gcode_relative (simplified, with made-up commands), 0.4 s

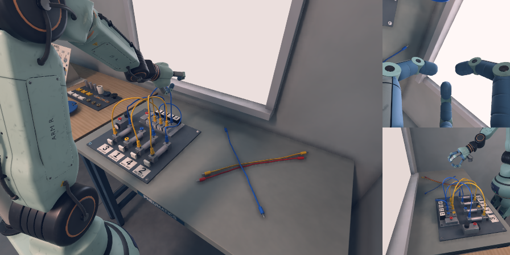R 563 138 342, 85 8 -51, 52 -6 85, 30, tips 0 -23 133, 20 12 132, -20 11 133. Base. Camera -50 -369 693, 65 46 -60, 57 -82 -1

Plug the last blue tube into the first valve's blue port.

G91 G1 X-25.6 Y-89.9 Z-22.4 A-8.5 B7.3 C3.8 S30.3
